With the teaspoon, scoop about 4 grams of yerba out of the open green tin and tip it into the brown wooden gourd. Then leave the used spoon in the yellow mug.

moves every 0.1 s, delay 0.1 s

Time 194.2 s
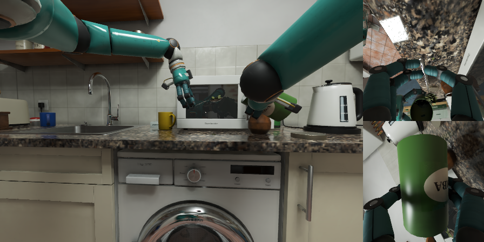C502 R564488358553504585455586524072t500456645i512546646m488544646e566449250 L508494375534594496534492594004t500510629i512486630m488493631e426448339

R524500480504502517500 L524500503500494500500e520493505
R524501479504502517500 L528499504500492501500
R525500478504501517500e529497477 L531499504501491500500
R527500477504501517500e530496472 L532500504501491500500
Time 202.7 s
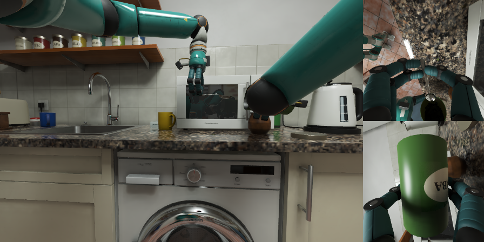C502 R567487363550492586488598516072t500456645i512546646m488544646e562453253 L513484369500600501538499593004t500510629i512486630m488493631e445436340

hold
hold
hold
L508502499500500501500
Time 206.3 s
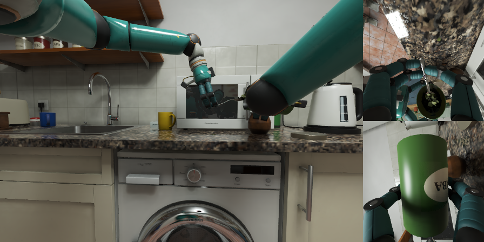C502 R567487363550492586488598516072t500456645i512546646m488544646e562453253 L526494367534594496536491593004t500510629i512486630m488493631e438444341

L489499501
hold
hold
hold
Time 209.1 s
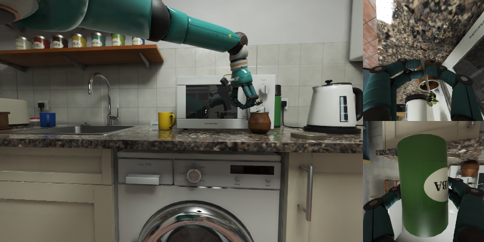C502 R618491313538533587408509537072t500456645i512546646m488544646e611451192 L559495380520597517474489596004t500510629i512486630m488493631e479439339

R508501491501501505500 L502501497513498513500e522492487
L499500501513498513500
R500500500 L498500502513499513500
L497499503514499513500
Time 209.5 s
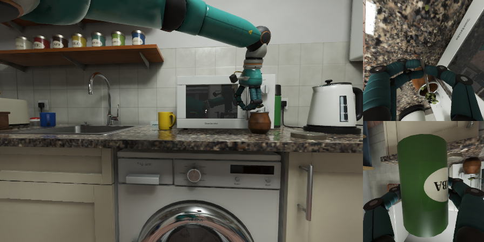C502 R622492308536534587407500538072t500456645i512546646m488544646e612452186 L559495380497593537476463590004t500510629i512486630m488493631e489436333

L497500502514500513500
L498502501513500513500
L499502501514500513500
L499501501514501513500e519507492
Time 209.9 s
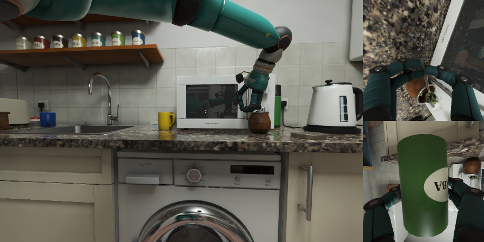C502 R622492308536534587407500538072t500456645i512546646m488544646e612452186 L558495381482583553484444581004t500510629i512486630m488493631e497435328

L500499500514501512500
L500498500514501512500e516509493
L501496500515502513500
L501496501515503513500
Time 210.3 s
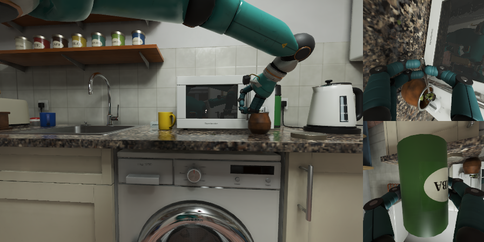C502 R622492308536534587407500538072t500456645i512546646m488544646e612452186 L557494382468562572500424565004t500510629i512486630m488493631e505438324

L501496500516503515500
L501497500518503516500
L501498500519504517500e515516493
L501499500518504517500e511519497
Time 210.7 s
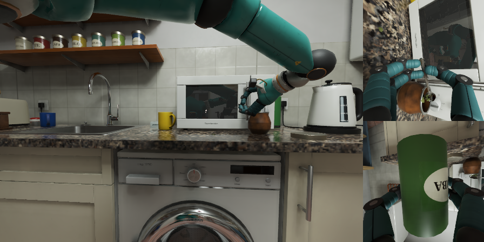C502 R622492308536534587407500538072t500456645i512546646m488544646e612452186 L558492382461533586522412543004t500510629i512486630m488493631e512442319

L501498500518504516500
L501497500519504516500
L502495499518505516500
L502497499516505516500e505517501
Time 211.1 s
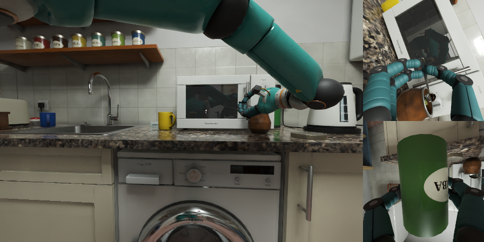C502 R622492308536534587407500538072t500456645i512546646m488544646e612452186 L558490382463498593546413516004t500510629i512486630m488493631e518449317

L502497500514503513500
L501499500510502509500
L501501499505502505500
L500499500502501502500
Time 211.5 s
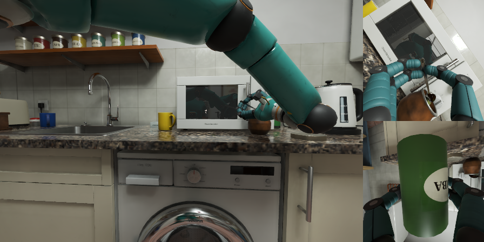C503 R622493308536534587407500538072t500456645i512546646m488544646e612452186 L559489382470475592561421498004t500510629i512486630m488493631e520456316

hold
hold
hold
L498488499498500501500
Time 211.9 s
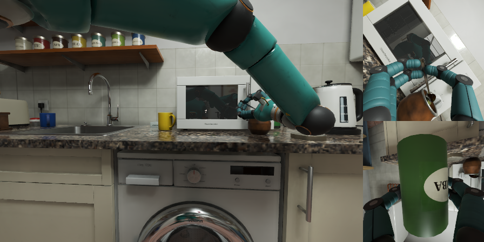C502 R622492308536534587407500538072t500456645i512546646m488544646e612452186 L559489382471474592562421497004t500510629i512486630m488493631e520456316

L495476498494499503500
L488469496488498507500
R499500501 L480470495483497512500
R493500506500499500500 L472473500481497516500
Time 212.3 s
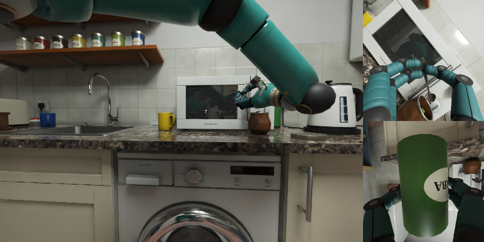C502 R622492308536534587407500538072t500456645i512546646m488544646e612452186 L557481381471481594566425505004t500510629i512486630m488493631e515445317

R484499513500498500500 L467479507480496519500e462465512
R476499521500498500500e496497522 L462482514481496520500e456475518
R470499527500497500500 L458484519481497520500e450484524
R465498530500497500500 L454485522482499519500e443491527
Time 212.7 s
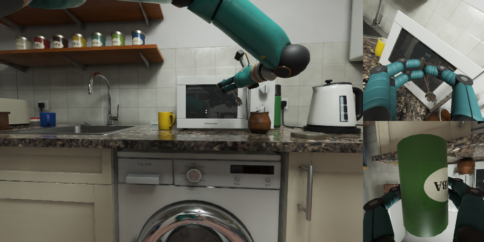C502 R614491316533534588406500535072t500456645i512546646m488544646e611451192 L540469385468503595585456530004t500510629i512486630m488493631e499428323

R464499531500497500500 L450489524484500517500e436499528
R463500532500497500500 L447491523486502514500e432506526
R463499533500496500500 L445491521487504510500e426513522
R464500533500496500500 L444493519489506506500e423521517
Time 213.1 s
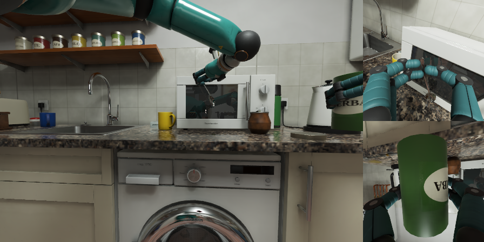C503 R598492329529534589405500530072t500456645i512546646m488544646e607451207 L518465395468518593592485535004t500510629i512486630m488493631e471427334

R464500533500497500500 L442494517492506503500e422527510
R464500533500497500500 L442495516494506500500e425531502
R465502533500496500500 L443495516494506497500e429534494
R465501533500496500500 L444495518495506496500e435534487
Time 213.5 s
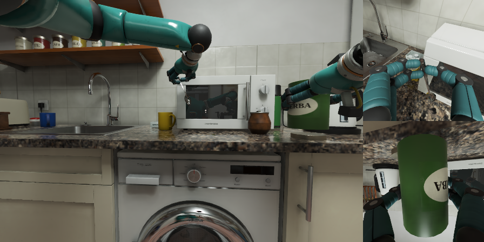C502 R584492342524535591403500526072t500456645i512546646m488544646e599452223 L496463401475527593596491528004t500510629i512486630m488493631e437439339

R465502533500496500500 L446494522495506496500
R465501534500496500500 L454493531494507497500
R465503534500496500500 L465493541493508500500
R466504534501496500500 L480496548491507506500
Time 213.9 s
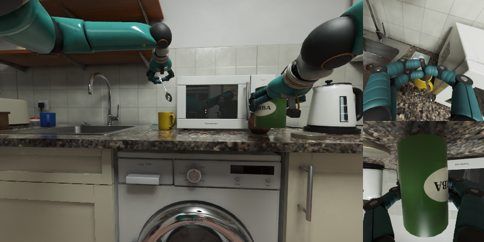C502 R568493358519535592402500520072t500456645i512546646m488544646e588454238 L474460412486537592597488519004t500510629i512486630m488493631e413452332

R467505534500496500500e464509528 L494500550489505510500
R468506535500495500500e460509527 L506503545490504511500
R468507535500495500500e457514525 L510507538491503510500
R471509533500495500500e454517523 L509513527493502508500
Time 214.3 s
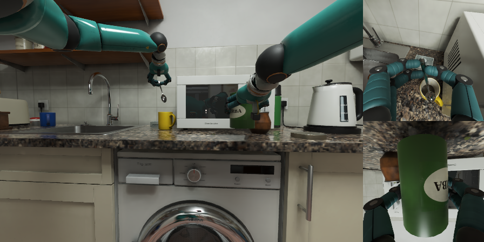C503 R551495375512535593401500513072t500456645i512546646m488544646e571458250 L470460435488550586599504511004t500511629i512486630m488493631e420447335

R475511530500495500500 L507516517495501506500
R481510525500495500500 L504511508497501503500
R487509518500495500500 L502504502
R494507509 L500500500500500500500
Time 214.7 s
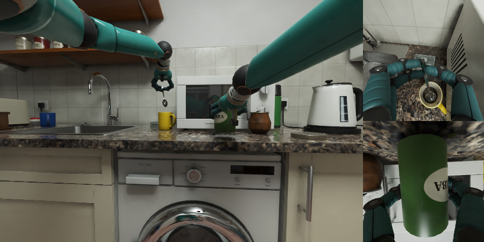C503 R541500387505535594400500505072t500456645i512546646m488544646e551467258 L472466441486555582599512509004t500511629i512486630m488493631e430444339

R499508502
R501507500 L501500499
R501506500
R500503500 L500500500
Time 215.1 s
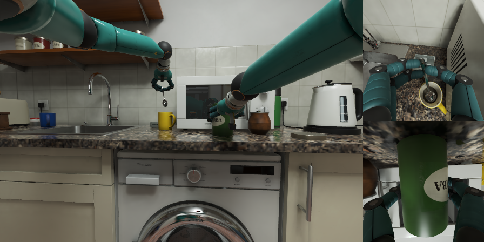C502 R540503389503535594400500503072t500456645i512546646m488544646e544473260 L472465441486555582599512509004t500511629i512486630m488493631e430444339

hold
hold
hold
hold
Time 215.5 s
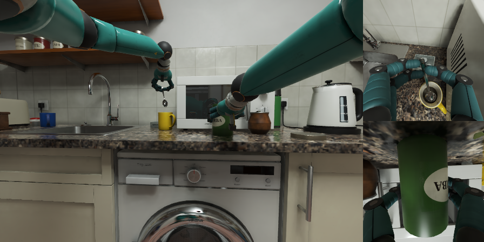C502 R540503389503535594400500504072t500456645i512546646m488544646e544474260 L472466441486555582599512509004t500511629i512486630m488493631e430444339

hold
Rt500533494i500470496m500471496 L501511503500501501500
Rt500514501i500487501m500489501 L501523507500502502500
Rt500489503i500509502m500511502 L501532507500502502500
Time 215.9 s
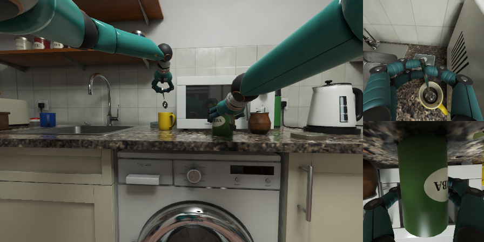C502 R540503389503535594400500504072t500456645i512546647m488544647e544474260 L472469442486555582599513508004t500511629i512486630m488493631e430445339

Rt500480501i500518500m500520500 L502537505500502501500
Rt500478499i500520498m500522498 L502537501500502500500
Ri500513498m500514498 L501532497499501499500
Rt500494499i500505499m500505499 L500524495499501499500
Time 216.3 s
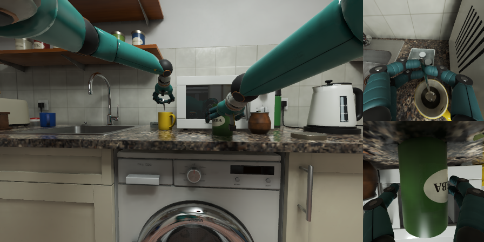C503 R540504389503535594400500504110t500436646i512563647m488564647e544474260 L473485443487555583599514506004t500511629i512486630m488493631e430448340

Rt500499500 L500518495
Ri500499500m500499500 L500513496
L500510497500500499500
L500507498
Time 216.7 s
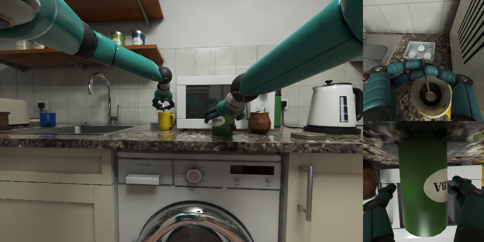C502 R540504389503535594400500504114t500434646i512565646m488566647e544474260 L473492441488556582599514505004t500511629i512486630m488493631e428449340

L500505498
hold
hold
hold
R500498495 Lt500498499m500502499
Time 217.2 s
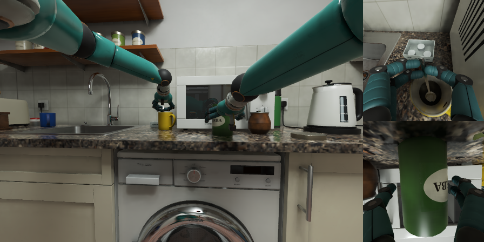C502 R540504389503535594400500504114t500433646i512565646m488565647e544474260 L473494441489556582599513505004t500511629i512486630m488493631e428450340

R500497488 Lt500500499m500501500
R502494481 Lt500502500i500498500m500498500
R500491476 Lt500503500i500497500m500497500
R500488470 Lt500504500i500495500m500495500
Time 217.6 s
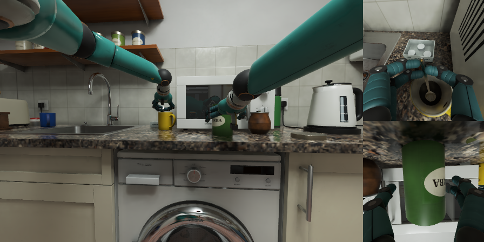C502 R540502384503535594400500504114t500433646i512565646m488565647e554466258 L473494441489556582599513505004t500511629i512486630m488493631e427450340

R500487464500500500500 Lt500508500i500492500m500488500
R502486458 Lt500508500m500489500
R503485455500500500500 Li500498500m500491500
R504485454500503500500 L499495498
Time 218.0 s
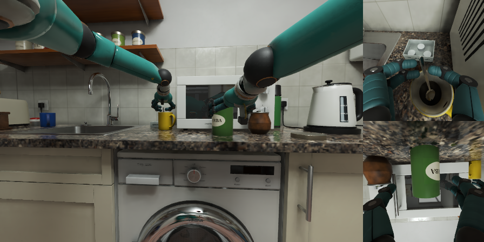C502 R540497368504534594400500504114t500433646i512565646m488565647e572457249 L473494441489556582599513505020t500518629i512479630m488484631e428450340

R504486453500506500500 L499489496500501500500
R505487453500509500500 L499484494500503498500
R507488454499511500500 L499480491500504497500
R507488457499511500500e509481484 L497478485500504497500e491500497
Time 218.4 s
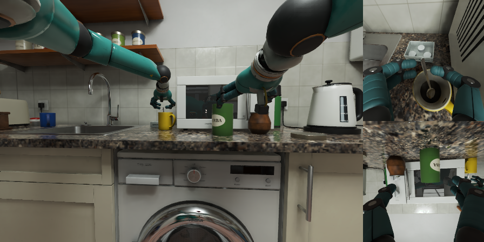C502 R543490347512533594401500512114t500433646i512565646m488565647e584450239 L473490439491556583599512503025t500521629i512480630m488480631e425450339

R508489460499510500500e507480484 L497477478499504498500
R508493468499507500500 L497474470499504497500
R505495477499504499500 L497473466499502497500e478507488
R503498488 L498474467500502498500e482504489
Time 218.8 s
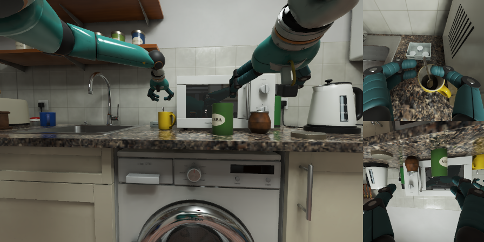C502 R547484330524534591403499525114t500433646i512565646m488565647e589443232 L472478430498557582600508497025t500521629i512480630m488480631e415451334

R502500496499501500500 L499477470500502499500
L498482476
L499486482
L500493490499500500500
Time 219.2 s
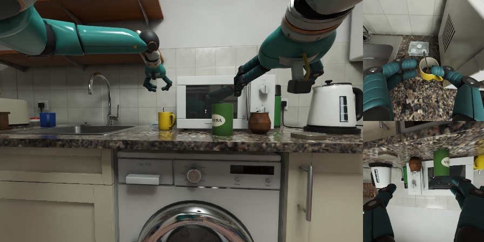C502 R547484327526534590404500527114t500433646i512565646m488565647e589442230 L471469418501556583600505495025t500521629i512480630m488480631e408454330

hold
hold
hold
L500500500
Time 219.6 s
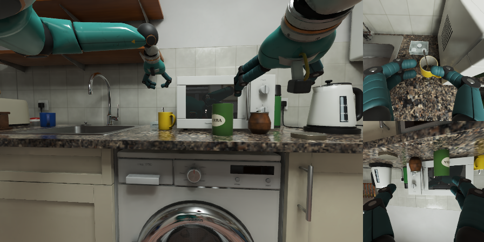C502 R547484327526534590404500527114t500433646i512565646m488565647e589442230 L471467414502557582600505494025t500521629i512480630m488480631e408454329

hold
hold
hold
hold
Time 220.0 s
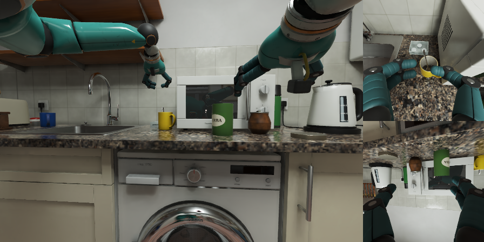C502 R547484327526534590404500527114t500433646i512565646m488565647e589442230 L471467414502557582600505494025t500521629i512480630m488480631e408454329

hold
hold
hold
hold
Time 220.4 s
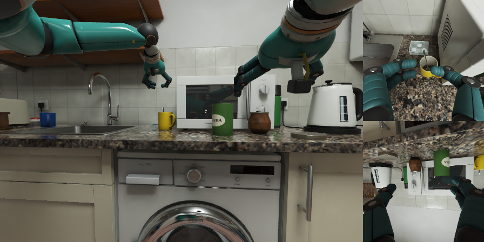C502 R547484327526534590404500527114t500433646i512565646m488565647e589442230 L471467414502557582600505494025t500521629i512480630m488480631e408454329

done
